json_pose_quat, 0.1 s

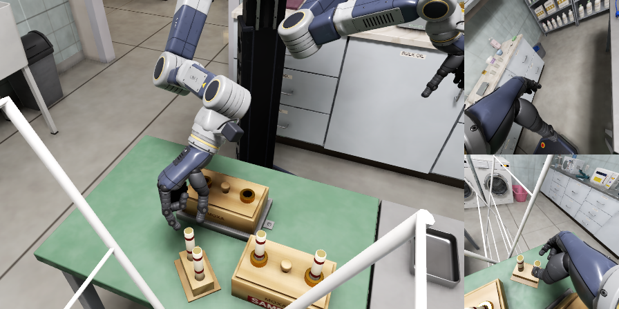R 666 -303 153, 42 9 -90, 21 -98 0, 17, tips 15 25 124, 15 69 126, 6 44 74, -10 40 66, -21 39 60. L 448 316 255, 4 -2 -100, 20 -98 3, 96, tips 15 12 123, 21 -106 124, 4 -106 125, -13 -107 122, -28 -104 102. Base. Camera 1086 -282 682, -74 11 -66, 14 99 1
{"right": {"position": [0.666, -0.303, 0.153], "rotation": [0.021, -0.970, -0.102, -0.218], "gripper": 0.017, "thumb": [0.015, 0.025, 0.124], "index": [0.015, 0.069, 0.126], "middle": [0.006, 0.044, 0.074], "ring": [-0.010, 0.040, 0.066], "little": [-0.021, 0.039, 0.060]}, "left": {"position": [0.448, 0.316, 0.255], "rotation": [0.013, 0.995, 0.101, 0.017], "gripper": 0.096, "thumb": [0.015, 0.012, 0.123], "index": [0.021, -0.106, 0.124], "middle": [0.004, -0.106, 0.125], "ring": [-0.013, -0.107, 0.122], "little": [-0.028, -0.104, 0.102]}, "base": [0.000, 0.000, 0.000]}

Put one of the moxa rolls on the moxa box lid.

{"right": {"position": [0.668, -0.304, 0.146], "rotation": [0.020, -0.970, -0.102, -0.219], "thumb": [0.015, 0.024, 0.124], "ring": [-0.010, 0.040, 0.067], "little": [-0.022, 0.039, 0.060]}}
